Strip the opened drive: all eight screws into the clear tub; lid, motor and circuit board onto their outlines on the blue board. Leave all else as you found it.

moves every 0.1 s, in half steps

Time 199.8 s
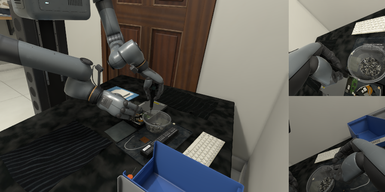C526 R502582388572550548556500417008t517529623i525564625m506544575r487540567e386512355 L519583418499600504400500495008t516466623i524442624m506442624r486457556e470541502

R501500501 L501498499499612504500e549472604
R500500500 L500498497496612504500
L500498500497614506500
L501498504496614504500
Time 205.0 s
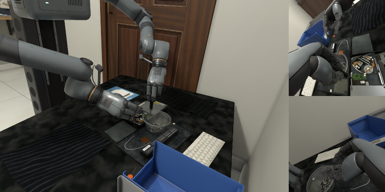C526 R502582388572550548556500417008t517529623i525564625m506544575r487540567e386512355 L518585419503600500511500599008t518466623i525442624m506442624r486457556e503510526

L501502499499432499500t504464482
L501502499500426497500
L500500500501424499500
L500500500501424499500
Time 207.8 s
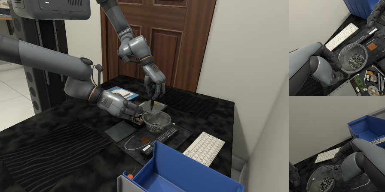C526 R502582388572550548556500417008t517529623i525564625m506544575r487540567e386512355 L519582418501600505429497571008t517466623i524442624m506442624r486457556e482532522

L504500501496606507500
L506498500494602506500
L504498499494598506500
L500498497494594506500
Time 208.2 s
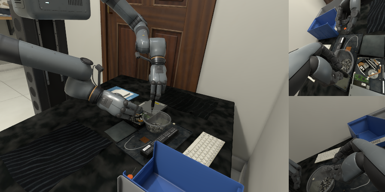C526 R502582388572550548556500417008t517529623i525564625m506544575r487540567e386512355 L519583418500600503498497600008t517466623i524442624m506442624r486457556e499516526

L494498497494596506500
L494498500494598506500
L500498503494602506500
L503498503494604506500
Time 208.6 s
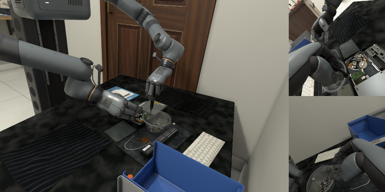C526 R502582388572550548556500417008t517529623i525564625m506544575r487540567e386512355 L519584418499600501558500581008t517466623i524442624m506442624r486457556e507509513

L503500503494606506500
L501500501494608506500
L501500501494606503500
L500500500494606500500
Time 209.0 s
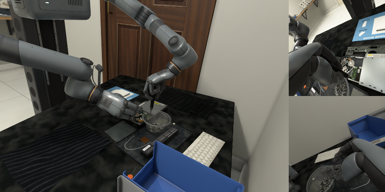C526 R502582388572550548556500417008t517529623i525564625m506544575r487540567e386512355 L520585419496600498600505505008t516466623i524442624m506442624r486457556e507507490

L499500501496606499500
L497502503497584497500e487484439
L497504503499556496500
L499504504499528496500
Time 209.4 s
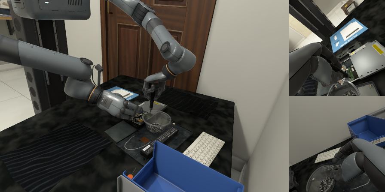C526 R502582388572550548556500417008t517529623i525564625m506544575r487540567e386512355 L520585420496600498585502447008t516466623i524442624m506442624r486457556e505504477

R501500501
L501502501
hold
R499500499 L499500499
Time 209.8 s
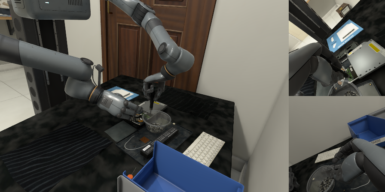C526 R502582388572550548556500417008t517529623i525564625m506544575r487540567e386512355 L520586420497600498582501443008t516466623i524442624m506442624r486457556e504504477

hold
hold
hold
hold
